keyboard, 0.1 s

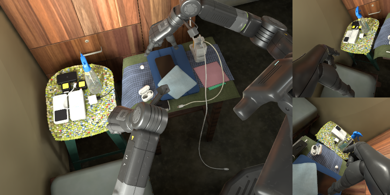R -19 927 722, -2 100 0, -97 -2 -23, 72, tips 15 -12 123, 15 106 124, 6 44 75, -10 40 66, -21 39 60. L -128 872 389, 0 100 0, 85 0 -52, 72, tips 15 12 123, 15 -106 124, 6 -44 74, -10 -40 66, -21 -39 59. Camera 1633, -7 87 49, 100 8 0

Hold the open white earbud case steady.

R> a1 f7 w1 x1 L> f7 x1
